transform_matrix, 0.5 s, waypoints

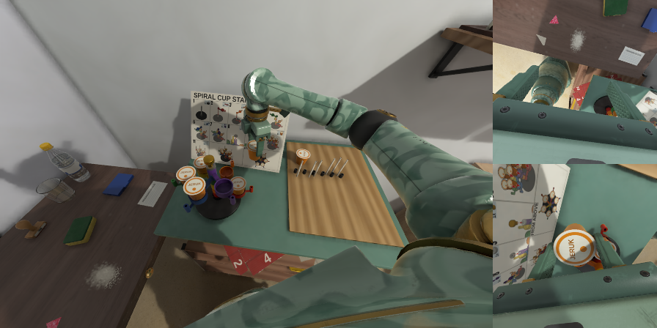R 517 -212 183, 0 0 -100, -100 1 0, 60. L 361 387 347, 0 0 -100, 89 -45 0, 110. Base. Camera 125 -28 576, 62 -24 -75, -36 -93 0
right matrix: -0.014 -1.000 -0.001 0.517 -1.000 0.014 0.000 -0.212 0.000 0.001 -1.000 0.183; gripper: 0.060
left matrix: 0.455 0.891 0.002 0.361 0.891 -0.455 -0.001 0.387 0.000 0.002 -1.000 0.347; gripper: 0.110
base: 0.000 0.000 0.000

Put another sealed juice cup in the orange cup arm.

right matrix: -0.093 -0.996 0.004 0.532 -0.996 0.093 0.001 -0.107 -0.001 -0.004 -1.000 0.155; gripper: 0.056
left matrix: 0.455 0.891 0.003 0.361 0.891 -0.455 -0.002 0.387 0.000 0.004 -1.000 0.347
